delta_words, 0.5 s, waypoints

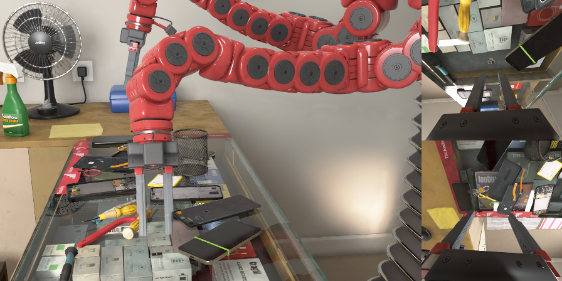R -212 204 1265, -21 98 -1, 5 0 -100, 80. L -87 351 714, 6 91 -41, 99 0 14, 29. Camera 1183, 0 27 96, 100 0 0

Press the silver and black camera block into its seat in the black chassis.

R down 1 away 1 tipaway 0 L right 1 down 18 tipaway 1
